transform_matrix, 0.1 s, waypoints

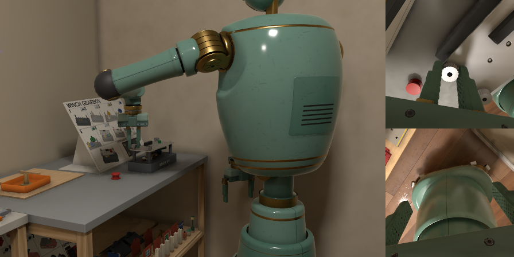R 283 -39 683, 0 0 -100, 0 -100 0, 110. L 447 335 903, 0 0 -100, -42 -91 0, 21. Base. Camera -1004 871 1202, 87 -47 -15, -48 -88 0
right matrix: 1.000 0.000 -0.001 0.283 0.000 -1.000 0.000 -0.039 -0.001 0.000 -1.000 0.683; gripper: 0.110
left matrix: 0.907 -0.420 0.000 0.447 -0.420 -0.907 -0.003 0.335 0.001 0.002 -1.000 0.903; gripper: 0.021
base: 0.000 0.000 0.000

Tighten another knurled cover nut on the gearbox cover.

right matrix: 1.000 0.000 0.000 0.283 0.000 -1.000 0.000 -0.039 0.000 0.000 -1.000 0.683
left matrix: 0.574 -0.819 0.001 0.446 -0.819 -0.574 0.000 0.335 0.001 -0.001 -1.000 0.903; gripper: 0.034
base: 0.000 0.000 -0.001
